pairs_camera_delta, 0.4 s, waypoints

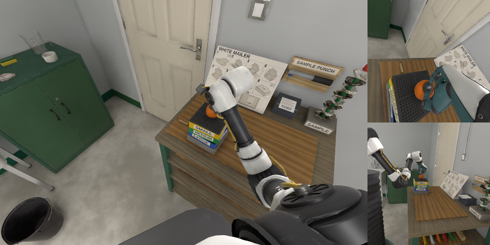R 123 -62 687, 1 66 75, -17 -74 65, 14, tips 18 26 107, 18 66 108, 6 45 64, -10 42 58, -21 41 52. Base. Head -24 49. Camera 694, 0 -65 -76

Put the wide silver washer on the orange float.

position x=+0 y=+0 z=+0 grip=-1 thumb thumb_x=+0 thumb_y=+0 thumb_z=+1 index index_x=+0 index_y=-1 index_z=+0 middle middle_x=+0 middle_y=+0 middle_z=+0 ring ring_x=+0 ring_y=+0 ring_z=+0 little little_x=+0 little_y=+0 little_z=+0 | base forward=+0 left=+0 turn_left=+0.0
